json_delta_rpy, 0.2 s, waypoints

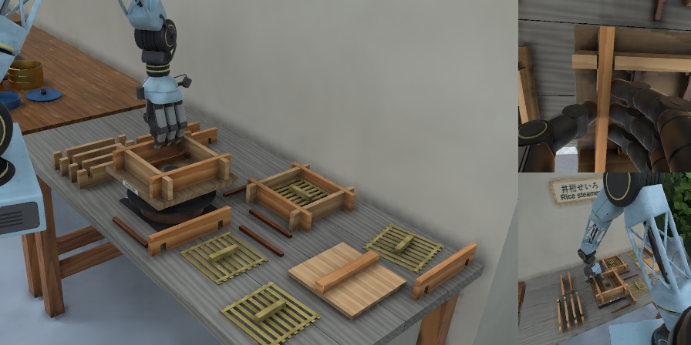R 533 288 172, 2 -8 -100, 26 -96 9, 9, tips 0 -19 176, 30 13 178, 0 13 178, -30 13 178. Base. Camera 79 -1117 847, 42 78 -46, 89 -44 6

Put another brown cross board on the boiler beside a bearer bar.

{"arm": {"position": {"x": -0.1, "y": -0.1, "z": -1.0}, "grip": 0.05, "thumb": {"thumb_x": 0.0, "thumb_y": -1.0, "thumb_z": 0.0}}}
